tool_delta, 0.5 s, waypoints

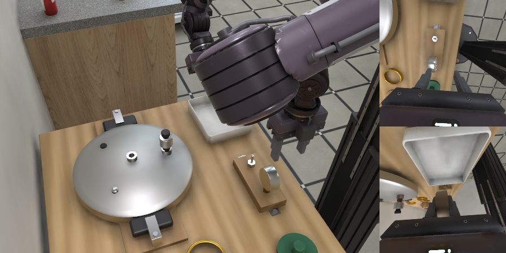R 74 663 809, 28 64 -71, 93 0 36, 23. L 219 627 561, 0 100 0, 94 0 34, 56. Base. Camera 779, 0 70 71, 100 0 0

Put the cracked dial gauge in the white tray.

R533498524501500499477 L498470538500500501500
